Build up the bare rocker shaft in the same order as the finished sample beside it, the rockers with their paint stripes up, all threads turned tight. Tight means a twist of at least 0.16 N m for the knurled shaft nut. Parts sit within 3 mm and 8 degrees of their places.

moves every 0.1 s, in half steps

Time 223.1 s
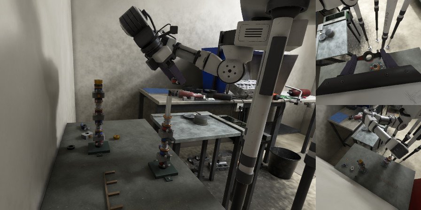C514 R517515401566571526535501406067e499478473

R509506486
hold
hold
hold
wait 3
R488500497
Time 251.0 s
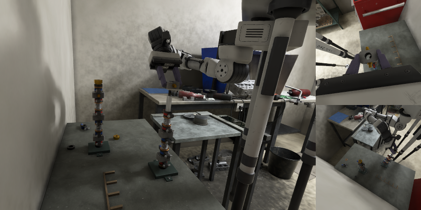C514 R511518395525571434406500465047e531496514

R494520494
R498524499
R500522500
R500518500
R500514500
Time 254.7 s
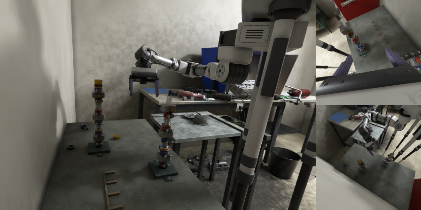C514 R485535428509571430401500488097e550508523

R424540565502528501500
R422542564502530501500
R422546564502530501500
R420546563500530500500
R421546562500532500500
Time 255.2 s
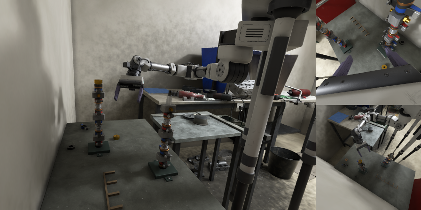C514 R464547446490571430401501515097e552512523

R421546559502532501500
R421548559502532501500
R421550559500532500500
R421550559500532500500
R419550558501530503500
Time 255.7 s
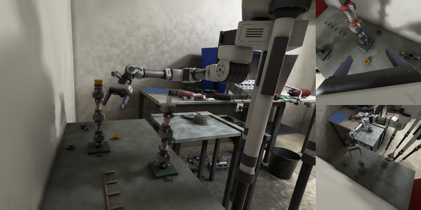C514 R443560463470571436410501543097e549517522

R420552556501530503500
R421554554502530501500
R419554553500528500500
R420554552500526500500
R423554548502526501500
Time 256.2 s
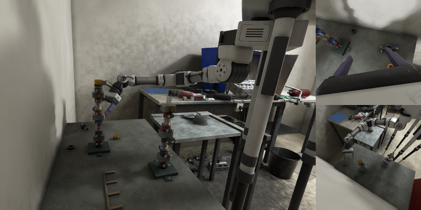C514 R423575478455571445423501564097e539524516

R428552542502522501500
R436548538502518501500
R447542528502514501500
R457536520502512501500
R468530510499508502500
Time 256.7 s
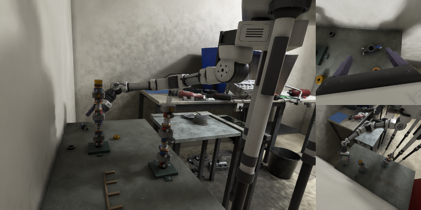C514 R409587487448571453433500574097e528529508

R479524503499506502500
R488514500
hold
hold
hold
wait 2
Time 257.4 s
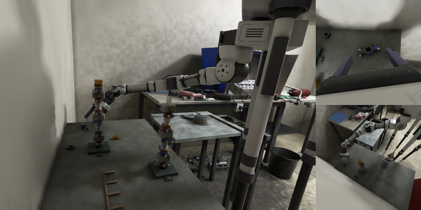C514 R407589487447571453434500575097e526531506

R492512495500492500500
R482522487500486500500
R479530477500488500500
R479530477502492501500
R483524482
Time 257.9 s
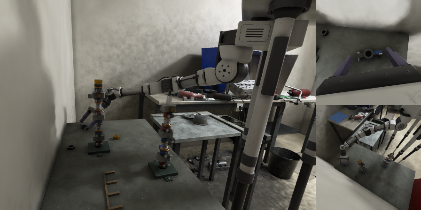C514 R402596483451571449427499569097e518533498

R489518488
R493512493
R495506497
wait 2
R500500500500500500460
R500500500500500500460
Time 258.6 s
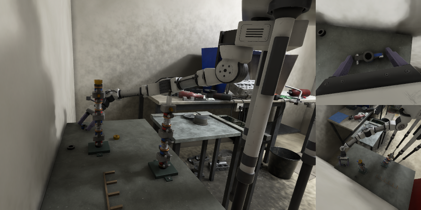C514 R401598482451571449427499569097e515534494

R500500500500500500460
hold
R500500500500500500460
R500500500500500500490
R500500500500500500490
R500500500500500500490
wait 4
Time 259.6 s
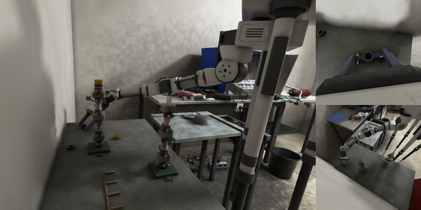C514 R401598481451571449427499569079e515534494

R500472500
R500442500
R504416498500504500500
R510402492498508499500
R515394488498514499500
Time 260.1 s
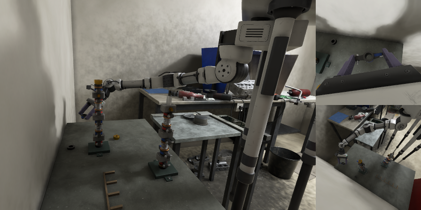C514 R402579480449571451431499572079e520527502

R521394482500516500500
R527396477500516500500e543422548
R530398474498518499500e538414541
R533402471498516499500e533420530
R534406469500514500500
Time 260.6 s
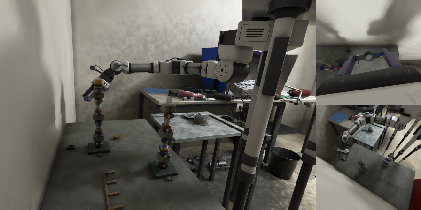C514 R409552474442571460443499582079e530506514

R529420473500512500500
R524440477498508499500
R511468486
R503490495500500500500
hold
hold
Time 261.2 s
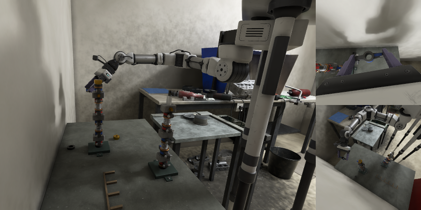C514 R413541470440571463447500585079e534495516

B498498499
B493492499
B486485499
B479477499
B473470498
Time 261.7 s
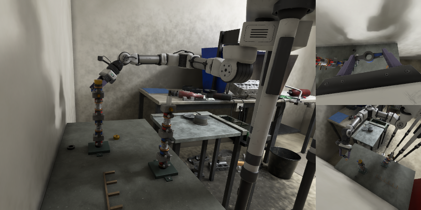C514 R420541473440571463448500585079e542495519

R502496501 B469465498
B466463498
B465462498
B466462498
B468465498
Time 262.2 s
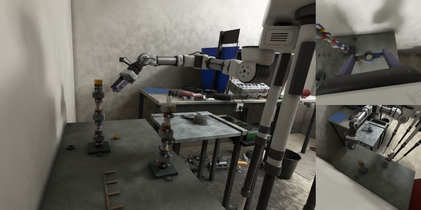C514 R446541484439571464448499586079e568495530

B472469498
B477475499
B484482499
B491490499
hold
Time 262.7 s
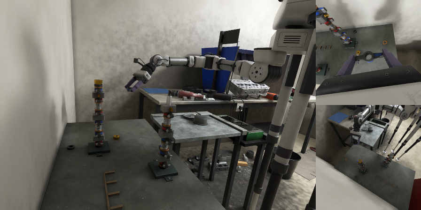C514 R462541492439571464449499586079e584495536

hold
hold
hold
hold
hold
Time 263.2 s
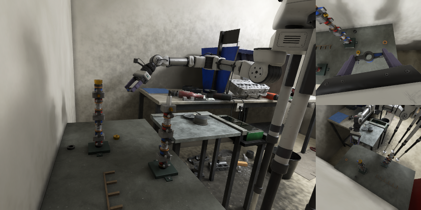C514 R461541491439571464449500586079e583495536

hold
R510484485
R520468465
R531456446
R539454430
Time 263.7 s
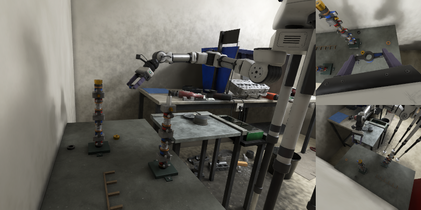C514 R466534483439571465449499586079e585489536

R546454420500502500500
R546454416
R549454415500504500500
R548456412498504499500e499464487
R548458412499504497500e489502495
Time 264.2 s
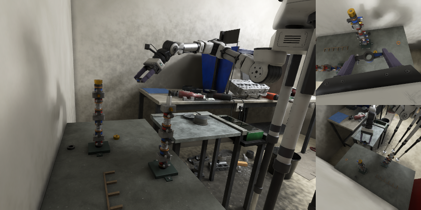C514 R478522460438571466452500588079e587473532

R547458414500506500500e483500489
R547458414500506500500e477492483
R548460412500506500500e467504481
R548462412500506500500e460504477
R547464414500506500500e459486467
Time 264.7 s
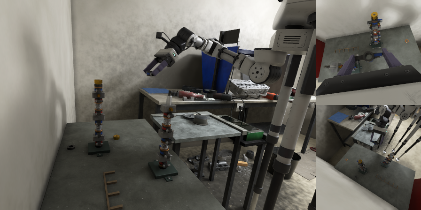C514 R490511436436571470457499591079e580473528

R549468410500506500500e451492462
R550472409500506500500e444494453
R550478409500506500500e437502446
R550484409500506500500e436498436
R551494407500506500500e431508429
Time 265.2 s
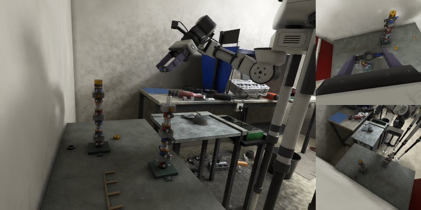C514 R503505411434571474463499593079e564471515

R554504406500504500500e437500423
R553516408e447490419
R551522414e449500416
R549528422e448522418
R543530432e458520424
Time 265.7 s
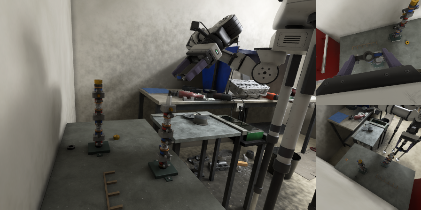C514 R517511388434571475464499593079e549473493

R536528442
R531522454
R524516465
R515512476
R507506488
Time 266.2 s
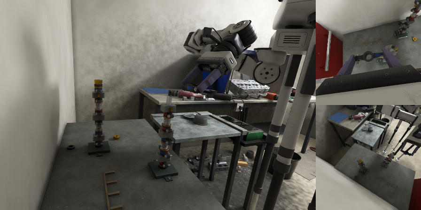C514 R523516377434571475464499593079e543473480

R503502495
hold
hold
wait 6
R498500499
hold
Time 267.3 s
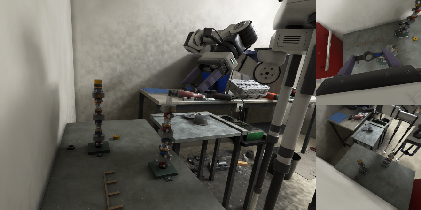C514 R523516377434571475464499593079e543474480

hold
hold
R472500534
R443500568500496500500
R433504583498494499500
R442508574499496502500
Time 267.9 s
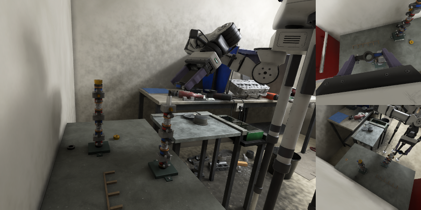C514 R513516389435571473462500592079e547478494

R461512547
R482516522
R493520507500500500500
R498524503
R500522500
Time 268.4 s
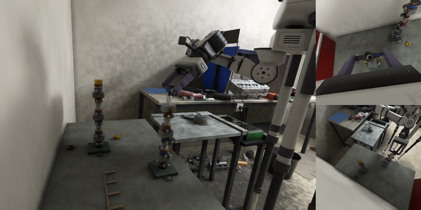C514 R508521396434570473461500592079e550482501

R500518500
R501514498
R500512500
R500512500
R502518501
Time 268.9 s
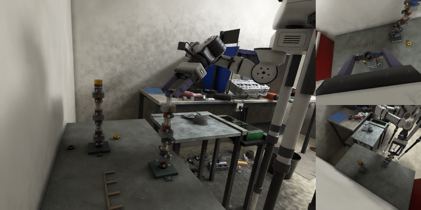C514 R508525396434570473461499592079e549484501

R501530498
R501534498
R501524498
R501514498
R501510498
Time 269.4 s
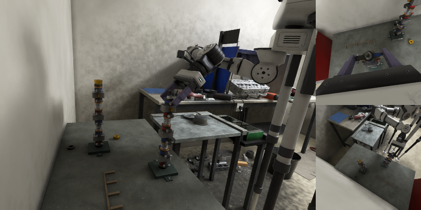C514 R508532396434570473461499592079e549488501

R501508498
hold
hold
R501506498499498497519
hold
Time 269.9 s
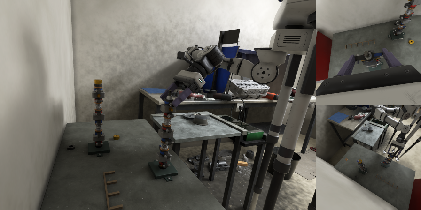C514 R508532396434570472461499592079e549488502

hold
hold
hold
hold
R508488505
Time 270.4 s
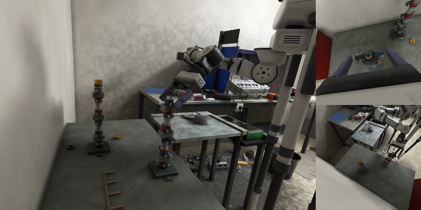C514 R508533396435571472461500592098e549489502

R523470512499502502500
R538456519
R546452522
R540450523502502501460
R527444524503504499460
